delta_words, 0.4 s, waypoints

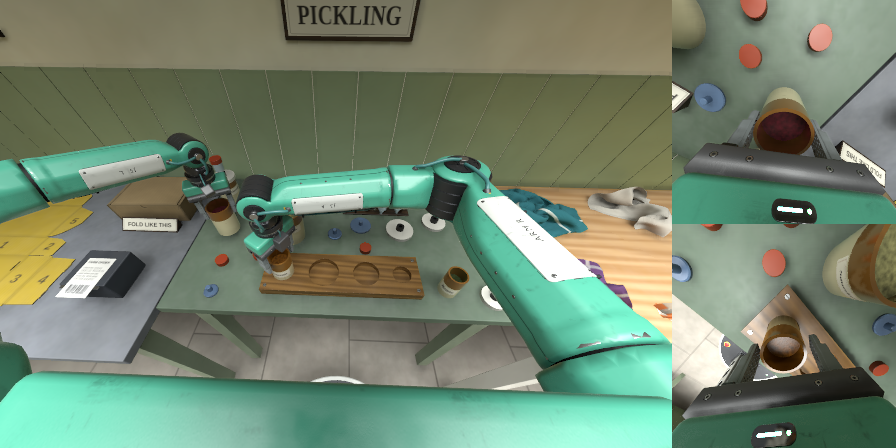R -148 499 327, 1 100 1, 57 -1 82, 72. L -362 500 499, 0 100 -1, -91 0 -41, 71. Base. Camera 591, 0 75 67, 100 0 0

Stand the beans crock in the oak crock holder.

R right 40 up 52 near 6 cw 6 close 3 L right 48 up 70 near 20 cw 26 close 9 B500500500
